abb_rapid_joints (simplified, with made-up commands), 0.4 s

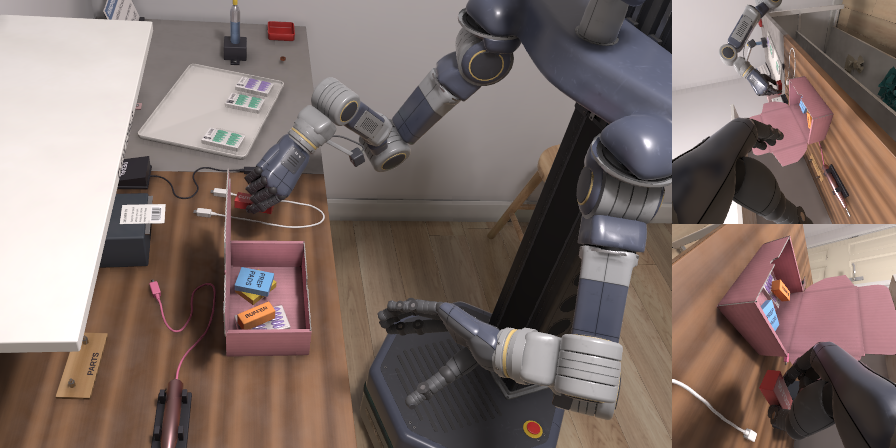R joints 24 34 -40 108 21 -80 -47, 557 -127 88, 56 -31 -77, 48 88 0, 12, tips 15 27 124, 15 63 125, 7 45 62, -10 43 56, -22 42 51. L joints 62 43 -20 98 88 -104 -112, 477 332 184, 83 -15 -53, 17 99 0, 96, tips 15 12 123, 21 -106 124, 4 -106 125, -13 -107 122, -28 -104 102. Torso joints 463. Base. Camera 802 763 904, -31 -66 -68, -94 34 10
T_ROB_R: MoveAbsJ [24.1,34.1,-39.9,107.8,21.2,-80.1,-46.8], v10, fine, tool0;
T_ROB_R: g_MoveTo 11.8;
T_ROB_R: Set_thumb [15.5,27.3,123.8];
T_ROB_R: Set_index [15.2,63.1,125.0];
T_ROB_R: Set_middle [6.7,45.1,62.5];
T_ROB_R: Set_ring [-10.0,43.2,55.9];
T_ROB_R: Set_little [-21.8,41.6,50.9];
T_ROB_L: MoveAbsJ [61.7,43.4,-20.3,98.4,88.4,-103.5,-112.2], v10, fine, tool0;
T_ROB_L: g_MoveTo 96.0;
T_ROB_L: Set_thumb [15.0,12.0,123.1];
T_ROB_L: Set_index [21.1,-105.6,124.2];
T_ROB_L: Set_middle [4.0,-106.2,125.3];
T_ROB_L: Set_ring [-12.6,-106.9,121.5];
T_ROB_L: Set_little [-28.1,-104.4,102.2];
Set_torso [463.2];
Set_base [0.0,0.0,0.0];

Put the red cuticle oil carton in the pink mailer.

T_ROB_R: MoveAbsJ [7.1,42.6,-42.0,97.7,12.2,-79.3,-31.4], v300, fine, tool0;
T_ROB_R: g_MoveTo 0.0;
T_ROB_R: Set_thumb [16.1,37.8,121.1];
T_ROB_R: Set_index [17.2,53.1,121.7];
T_ROB_R: Set_middle [6.7,45.2,62.4];
T_ROB_R: Set_ring [-10.1,43.4,55.7];
T_ROB_R: Set_little [-21.3,41.0,50.9];
Set_base [0.0,0.2,0.0];
